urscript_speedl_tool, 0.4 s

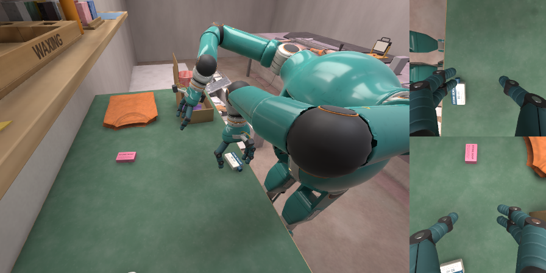R -87 418 640, -41 91 -6, -16 -1 99, 70, tips 0 -44 145, 12 43 146, -12 42 147. L 105 458 450, 3 99 -11, -94 -1 -33, 76, tips 0 47 146, 12 -46 147, -12 -45 146. Base. Camera 585, 1 62 79, 100 -1 0

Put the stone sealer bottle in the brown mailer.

speedl(in_tool([0.154, -0.054, 0.148, -0.01, 0.26, 0.06]), a=5) # right
rq_move(113) # right
set_thumb([0.000, 0.000, 0.000]) # right
set_index([0.000, 0.000, 0.000]) # right
set_middle([0.000, 0.000, 0.000]) # right
speedl(in_tool([-0.110, -0.059, 0.019, 0.01, 0.06, -0.02]), a=5) # left
rq_move(101) # left
set_thumb([0.000, 0.000, 0.000]) # left
set_index([0.000, 0.000, 0.000]) # left
set_middle([0.000, 0.000, 0.000]) # left
set_base([0.000, 0.000, 0.000])
